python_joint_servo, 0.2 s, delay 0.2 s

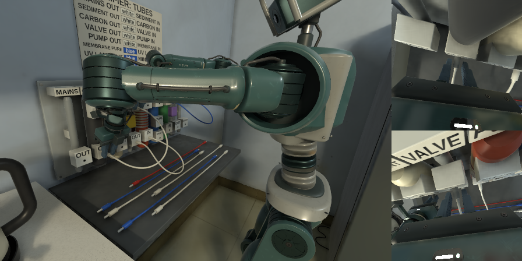R joints 99 -6 -92 55 -101 76 -114, 602 95 278, 43 8 -90, -2 -99 -10, 24. L joints 92 43 -110 85 -107 54 -129, 603 251 118, 42 0 -91, 0 -100 1, 24. Torso joints 483. Base. Camera -8 631 427, 49 -82 -30, -85 -52 4
right.servo_j([1.734, -0.106, -1.608, 0.964, -1.762, 1.333, -1.997])
right.gripper.move(0.024)
left.servo_j([1.608, 0.748, -1.921, 1.489, -1.862, 0.944, -2.247])
left.gripper.move(0.024)
torso.move(0.483)
base.move(0.000, 0.000, 0.000)

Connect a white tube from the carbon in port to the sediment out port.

right.servo_j([1.758, -0.084, -1.597, 1.030, -1.750, 1.364, -1.949])
left.servo_j([1.636, 0.785, -1.920, 1.564, -1.877, 0.976, -2.206])
